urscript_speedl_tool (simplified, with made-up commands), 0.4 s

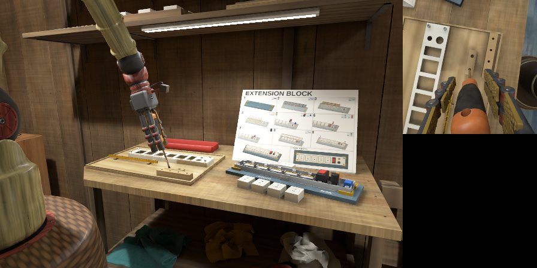R -144 220 892, 29 96 -3, -20 3 -98, 55. Base. Camera 1130, 0 21 98, 100 2 0

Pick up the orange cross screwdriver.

speedl(in_tool([0.002, 0.001, 0.002, 0.01, -0.01, 0.01]), a=5)
rq_move(236)
set_base([0.000, 0.000, 0.000])
